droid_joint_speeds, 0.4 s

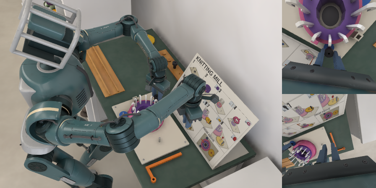R joints 119 27 -114 75 -63 89 27, 537 -170 222, 0 0 -100, 25 -97 0, 14. L joints 89 32 -91 101 -92 89 -68, 448 102 72, 0 0 -100, -67 74 0, 27. Torso joints 320. Base. Camera 334 -840 1143, 3 67 -74, 100 -4 0

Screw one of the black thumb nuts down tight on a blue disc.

[0.00, 0.00, 0.00, 0.00, 0.00, 0.00, 0.00, 0.87, -0.01, 0.01, 0.01, 0.01, -0.01, 0.01, -2.00, 0.99, 0.000, 0.000, 0.000, 0.000]
